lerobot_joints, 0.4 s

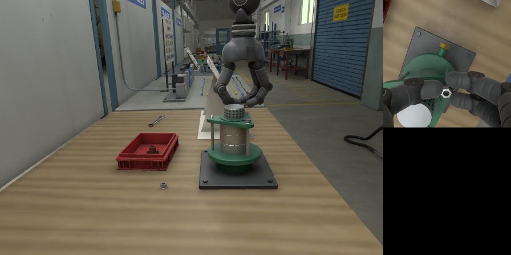R joints 29 135 -84 125 -33 10 -40, 128 -794 159, 1 -1 -100, -62 78 -1, 6, tips 0 -17 159, 15 7 158, -15 15 161. Torso joints 744. Base. Camera 857 -640 329, -88 -37 -29, -37 93 -4
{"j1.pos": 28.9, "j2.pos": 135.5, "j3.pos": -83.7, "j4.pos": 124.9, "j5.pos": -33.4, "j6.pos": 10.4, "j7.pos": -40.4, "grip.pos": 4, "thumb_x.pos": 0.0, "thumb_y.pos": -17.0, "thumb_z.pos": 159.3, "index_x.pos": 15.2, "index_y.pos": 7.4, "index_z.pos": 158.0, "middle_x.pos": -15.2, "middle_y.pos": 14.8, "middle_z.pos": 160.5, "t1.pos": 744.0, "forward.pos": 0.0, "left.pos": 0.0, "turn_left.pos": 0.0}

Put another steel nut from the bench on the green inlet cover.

{"j1.pos": 28.9, "j2.pos": 135.2, "j3.pos": -84.1, "j4.pos": 124.8, "j5.pos": -33.2, "j6.pos": 10.1, "j7.pos": -40.5, "grip.pos": 0, "thumb_x.pos": 0.0, "thumb_y.pos": -12.6, "thumb_z.pos": 156.7, "index_x.pos": 15.2, "index_y.pos": 7.1, "index_z.pos": 157.8, "middle_x.pos": -15.2, "middle_y.pos": 6.9, "middle_z.pos": 156.4, "t1.pos": 743.9, "forward.pos": -0.1, "left.pos": 0.1, "turn_left.pos": 0.0}
